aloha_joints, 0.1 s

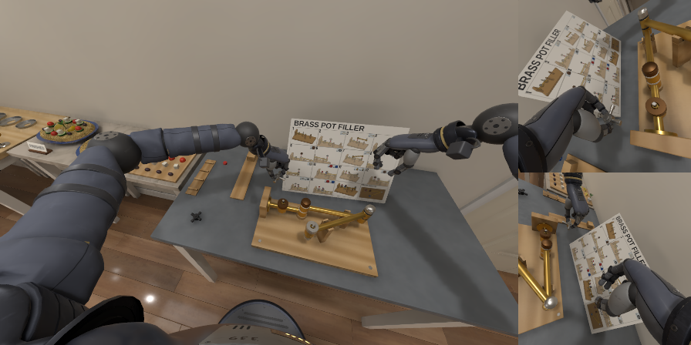R joints 62 64 -47 101 90 -73 -15, 540 -301 242, 0 0 -100, 70 71 0, 22, tips 15 29 124, 23 66 126, 7 65 125, -10 40 66, -22 39 60. L joints 82 30 -93 89 85 -47 -3, 569 16 124, 0 1 -100, -47 88 0, 6, tips 15 -33 124, 15 -63 125, 7 -45 62, -10 -43 56, -22 -42 51. Torso joints 760. Base. Camera 128 12 610, 67 11 -73, 16 -99 0
[1.435, 0.519, -1.620, 1.560, 1.477, -0.812, -0.046, 0.06, 0.015, -0.033, 0.124, 0.015, -0.063, 0.125, 0.007, -0.045, 0.062, -0.010, -0.043, 0.056, -0.022, -0.042, 0.051, 1.078, 1.124, -0.813, 1.759, 1.579, -1.281, -0.256, 0.23, 0.015, 0.029, 0.124, 0.023, 0.066, 0.126, 0.007, 0.065, 0.125, -0.010, 0.040, 0.066, -0.022, 0.039, 0.060, 0.760, 0.000, 0.000, 0.000]

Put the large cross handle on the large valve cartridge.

[1.458, 0.543, -1.657, 1.775, 1.217, -0.832, 0.380, 0.00, 0.017, -0.052, 0.118, 0.018, -0.045, 0.119, 0.007, -0.045, 0.063, -0.011, -0.042, 0.056, -0.021, -0.041, 0.052, 1.079, 1.125, -0.813, 1.760, 1.578, -1.281, -0.256, 0.23, 0.015, 0.028, 0.124, 0.023, 0.066, 0.126, 0.007, 0.066, 0.125, -0.010, 0.040, 0.066, -0.022, 0.039, 0.060, 0.760, 0.000, 0.000, 0.000]
